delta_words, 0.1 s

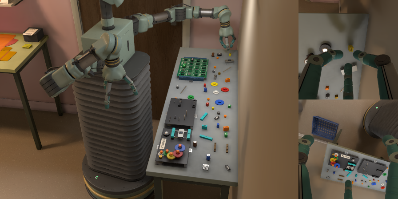R -176 843 1203, 0 100 0, 38 0 93, 142, tips 0 -82 147, 71 41 147, -71 41 147. L 473 1097 2069, 20 98 -3, 93 -17 32, 25, tips 0 21 147, 18 -10 147, -18 -10 146. Base. Camera 1164, -3 59 81, 100 4 0

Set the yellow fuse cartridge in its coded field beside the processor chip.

R right 0 tipaway 0t500500500 L down 4 cw 1 open 1t500500500i499500500m500500500 B500500500
